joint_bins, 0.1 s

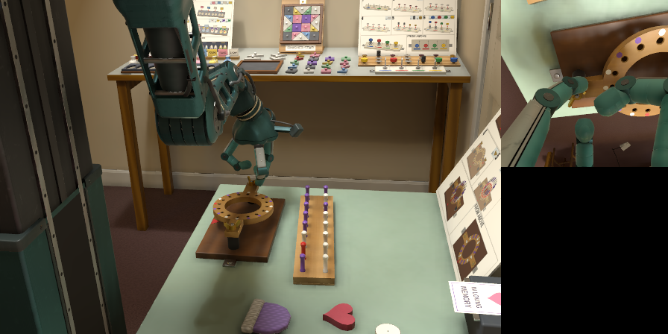R joints -92 19 74 -28 -64 -133, 109 462 76, 0 0 -100, -63 -78 0, 13, tips 0 -4 155, 17 10 113, -17 10 113. Torso joints 805. Base. Camera 336 -643 595, -19 90 -40, 98 19 -5

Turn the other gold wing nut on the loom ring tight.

124 128 128 126 126 132 19 128 129 128 128 128 128 128 128 128 128 128 128 128
